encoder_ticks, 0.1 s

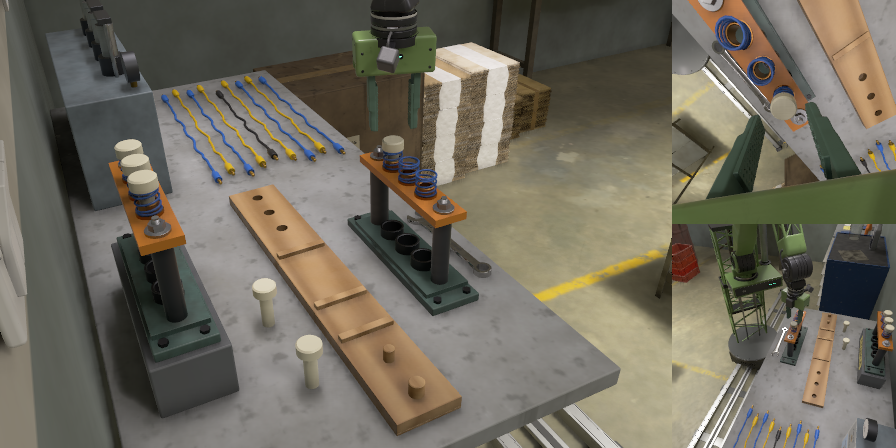R joints -1 28 119 0 33 66, 718 16 215, 0 0 -100, 90 44 0, 47. Torso joints 688. Base. Camera 467 866 600, 32 -78 -53, -93 -36 -4
2032,2368,3397,2046,2428,2796,47,688,0,0,2048

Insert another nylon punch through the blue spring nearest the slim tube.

2032,2365,3394,2046,2434,2795,47,688,0,0,2048
